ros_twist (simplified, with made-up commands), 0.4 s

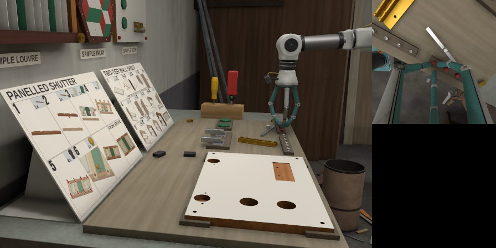R 167 -630 55, 0 0 -100, -45 -89 0, 18, tips 0 -16 199, 14 8 200, -13 8 200. Base. Camera 890 503 360, -28 -93 -23, -96 29 1

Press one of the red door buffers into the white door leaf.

twist: {linear: {x: 0.008, y: 0.001, z: -0.022}, angular: {x: 0.00, y: 0.00, z: 0.00}}
gripper: {position: 0.019}
thumb: {thumb_x: 0.000, thumb_y: 0.000, thumb_z: 0.000}
index: {index_x: 0.000, index_y: 0.000, index_z: 0.000}
middle: {middle_x: 0.000, middle_y: 0.000, middle_z: 0.000}
cmd_vel: {linear: {x: 0.000, y: 0.000}, angular: {z: 0.000}}
